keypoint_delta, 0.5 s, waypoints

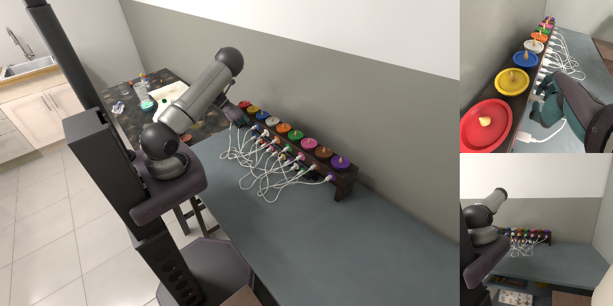R -12 697 1033, 39 89 23, 52 0 -86, 7, tips 16 31 106, 18 63 108, 6 44 65, -10 42 57, -22 41 51. Base. Camera 801, -9 65 75, 99 13 0

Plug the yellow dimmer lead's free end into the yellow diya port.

R469459464490500515509500485t500489501i498512499m500500509r500498506l501497507 B500500500
